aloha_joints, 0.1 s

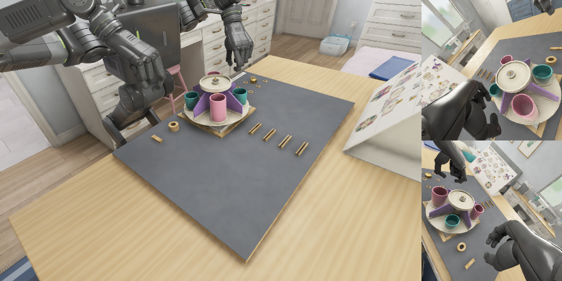R joints 136 76 -99 135 -83 73 -142, 359 -200 1071, 0 0 -100, 91 41 0, 15, tips 15 32 124, 24 62 125, 7 62 126, -10 41 66, -21 39 59. L joints 134 40 -111 125 87 -56 59, 410 97 1018, -4 -2 -100, -87 50 3, 16, tips 17 -25 107, 17 -68 108, 6 -44 72, -10 -40 63, -21 -39 58. Torso joints 234. Base. Camera 839 -500 1341, -51 55 -66, 76 65 -5
[2.336, 0.700, -1.942, 2.182, 1.521, -0.984, 1.023, 0.17, 0.017, -0.025, 0.107, 0.017, -0.068, 0.108, 0.006, -0.044, 0.072, -0.010, -0.040, 0.063, -0.021, -0.039, 0.058, 2.378, 1.328, -1.735, 2.349, -1.449, 1.276, -2.481, 0.16, 0.015, 0.032, 0.124, 0.024, 0.062, 0.125, 0.007, 0.062, 0.126, -0.010, 0.041, 0.066, -0.021, 0.039, 0.059, 0.234, 0.000, 0.000, 0.000]

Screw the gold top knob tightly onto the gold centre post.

[2.347, 0.914, -1.995, 2.264, 1.495, -0.992, 0.880, 0.17, 0.017, -0.025, 0.107, 0.017, -0.069, 0.108, 0.006, -0.043, 0.074, -0.010, -0.040, 0.065, -0.021, -0.039, 0.060, 2.378, 1.332, -1.735, 2.348, -1.449, 1.276, -2.484, 0.16, 0.015, 0.031, 0.124, 0.024, 0.062, 0.125, 0.007, 0.062, 0.125, -0.010, 0.041, 0.066, -0.021, 0.040, 0.058, 0.234, 0.000, 0.000, 0.000]
